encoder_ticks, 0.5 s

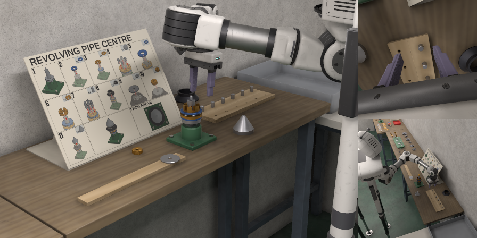R joints -42 100 96 105 84 85 28, 726 -72 946, 0 7 -100, 100 0 0, 55. Torso joints 676. Base. Camera -402 1193 1524, 65 -67 -37, -72 -69 -2
1572,3187,3140,3244,3000,3020,2362,55,676,0,0,2048

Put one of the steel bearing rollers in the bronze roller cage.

1559,3158,3144,3243,3009,2985,2374,55,676,0,0,2048
